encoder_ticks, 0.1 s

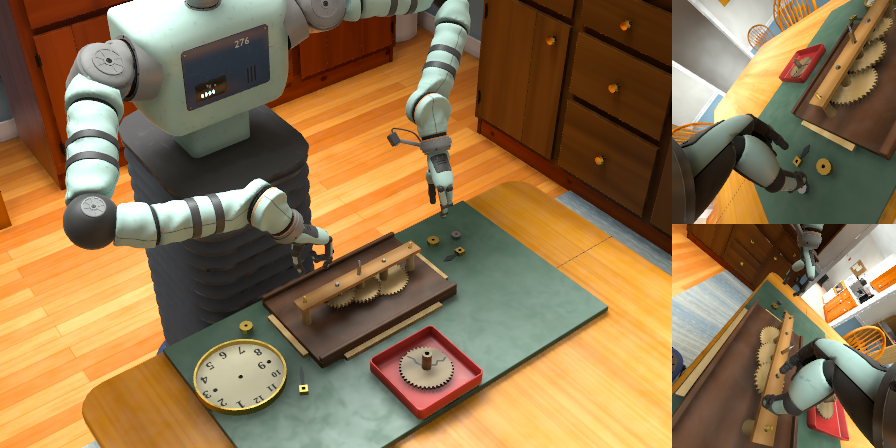R joints 64 45 -77 112 75 -55 26, 388 -19 134, -1 -4 -100, 30 95 -4, 22, tips 13 15 104, 13 63 105, 5 37 62. L joints 34 87 -67 128 36 -44 78, 375 303 114, 0 -1 -100, -96 28 0, 24, tips 13 -14 105, 13 -64 105, 5 -36 62. Torso joints 287. Base. Camera 1453 -682 1264, -64 43 -63, 58 81 -3
2775,2557,1176,3327,2897,1418,2347,22,13,15,104,13,63,105,5,37,62,2440,3039,1291,3503,2454,1551,2940,24,13,-14,105,13,-64,105,5,-36,62,287,0,0,2048

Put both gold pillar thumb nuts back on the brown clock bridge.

2794,2594,1157,3264,3206,1445,1865,19,13,17,104,13,61,105,5,36,63,2443,3023,1272,3476,2438,1604,2869,23,13,-14,105,13,-62,105,6,-36,63,287,0,0,2048
